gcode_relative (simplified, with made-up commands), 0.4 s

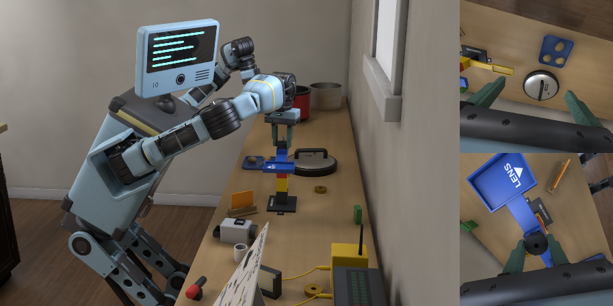R 535 -2 232, 0 0 -100, -95 30 0, 39. L 403 318 310, 21 -1 -98, -1 100 -1, 110. Base. Camera 650 -1683 792, -16 93 -33, 99 16 -3

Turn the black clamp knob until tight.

T1 G91 G1 X0.0 Y-0.1 Z-1.2 A0.1 B0.1 C-45.8 S32.8
